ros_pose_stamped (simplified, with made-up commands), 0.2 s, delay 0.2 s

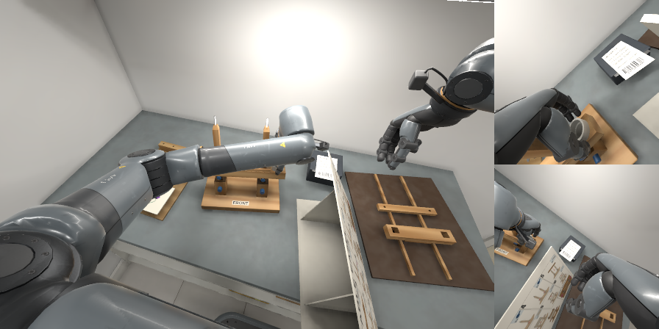R 523 -191 336, -46 8 -88, 89 7 -46, 25, tips 17 26 124, 25 67 125, 6 67 125, -13 40 67. L 593 56 156, -28 14 -95, -95 -16 25, 47, tips 17 -15 124, 26 -79 125, 6 -78 125, -13 -40 67. Base. Head 17 49. Camera 125 23 684, 63 19 -75, 29 -96 0
right_pose: {position: {x: 0.5226, y: -0.1909, z: 0.3359}, orientation: {x: -0.669, y: -0.702, z: 0.133, w: 0.203}}
right_gripper: {position: 0.0245}
right_thumb: {thumb_x: 0.0171, thumb_y: 0.0263, thumb_z: 0.1236}
right_index: {index_x: 0.0254, index_y: 0.0674, index_z: 0.1251}
right_middle: {middle_x: 0.0056, middle_y: 0.0673, middle_z: 0.1248}
right_ring: {ring_x: -0.0131, ring_y: 0.0402, ring_z: 0.0667}
left_pose: {position: {x: 0.5930, y: 0.0560, z: 0.1560}, orientation: {x: 0.745, y: -0.648, z: -0.152, w: 0.038}}
left_gripper: {position: 0.0473}
left_thumb: {thumb_x: 0.0166, thumb_y: -0.0148, thumb_z: 0.1237}
left_index: {index_x: 0.0264, index_y: -0.0788, index_z: 0.1249}
left_middle: {middle_x: 0.0056, middle_y: -0.0785, middle_z: 0.1250}
left_ring: {ring_x: -0.0131, ring_y: -0.0400, ring_z: 0.0665}
base: {forward: 0.0000, left: 0.0000, turn_left: 0.000}
head: {pan: 0.296, tilt: 0.855}

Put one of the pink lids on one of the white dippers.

right_pose: {position: {x: 0.5226, y: -0.1909, z: 0.3358}, orientation: {x: -0.669, y: -0.702, z: 0.133, w: 0.203}}
right_thumb: {thumb_x: 0.0172, thumb_y: 0.0261, thumb_z: 0.1237}
right_index: {index_x: 0.0257, index_y: 0.0667, index_z: 0.1246}
right_middle: {middle_x: 0.0056, middle_y: 0.0671, middle_z: 0.1248}
right_ring: {ring_x: -0.0133, ring_y: 0.0402, ring_z: 0.0661}
left_pose: {position: {x: 0.5959, y: 0.0543, z: 0.1669}, orientation: {x: 0.745, y: -0.648, z: -0.152, w: 0.038}}
left_gripper: {position: 0.0471}
left_thumb: {thumb_x: 0.0164, thumb_y: -0.0150, thumb_z: 0.1237}
left_index: {index_x: 0.0263, index_y: -0.0787, index_z: 0.1249}
left_middle: {middle_x: 0.0056, middle_y: -0.0794, middle_z: 0.1249}
left_ring: {ring_x: -0.0132, ring_y: -0.0399, ring_z: 0.0666}
